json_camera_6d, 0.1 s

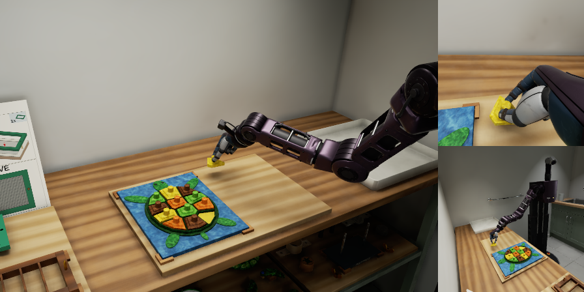R -12 31 1255, -56 74 37, 0 -45 89, 4, tips 12 27 105, 13 51 106, 5 37 57, -8 34 51, -18 33 46. Base. Camera 679, 4 -89 -45
{"arm": {"position": [-0.012, 0.031, 1.255], "rotation": [-0.830, -0.498, -0.251, -0.002, -0.447, 0.895], "gripper": 0.004, "thumb": [0.012, 0.027, 0.105], "index": [0.013, 0.051, 0.106], "middle": [0.005, 0.037, 0.057], "ring": [-0.008, 0.034, 0.051], "little": [-0.018, 0.033, 0.046]}, "base": [0.000, 0.000, 0.000]}

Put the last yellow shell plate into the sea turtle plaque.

{"arm": {"position": [-0.014, 0.031, 1.221], "rotation": [-0.820, -0.558, -0.130, 0.155, -0.435, 0.887], "gripper": 0.000, "thumb": [0.013, 0.034, 0.103], "index": [0.014, 0.044, 0.104], "middle": [0.005, 0.037, 0.057], "ring": [-0.008, 0.034, 0.051], "little": [-0.018, 0.033, 0.046]}, "base": [0.000, 0.000, 0.000]}
